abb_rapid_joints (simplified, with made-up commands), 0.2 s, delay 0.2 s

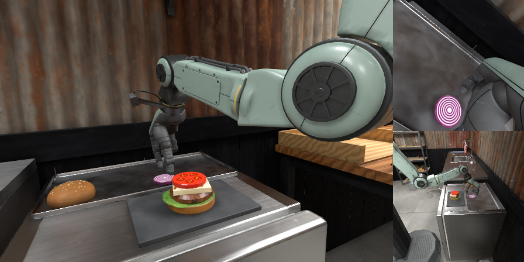R joints -7 22 84 -7 -78 13, 694 76 50, -14 1 -99, 98 -11 -14, 56, tips 19 4 149, 19 107 150, 8 52 89, -13 48 80. Torso joints 733. Camera 140 284 240, 86 -49 -16, -50 -86 -4
MoveAbsJ [-7.3,22.5,83.7,-6.8,-78.3,13.2], v10, fine, tool0;
g_MoveTo 56.3;
Set_thumb [18.9,4.4,148.9];
Set_index [19.2,107.3,150.1];
Set_middle [8.2,52.3,89.0];
Set_ring [-13.4,48.4,79.7];
Set_torso [732.5];

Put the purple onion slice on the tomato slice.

MoveAbsJ [-7.5,21.2,82.5,-7.0,-75.7,13.8], v50, fine, tool0;
g_MoveTo 56.1;
Set_thumb [18.8,4.1,148.9];
Set_index [19.2,107.5,150.1];
Set_middle [8.2,52.3,89.1];
Set_ring [-13.4,48.0,79.7];
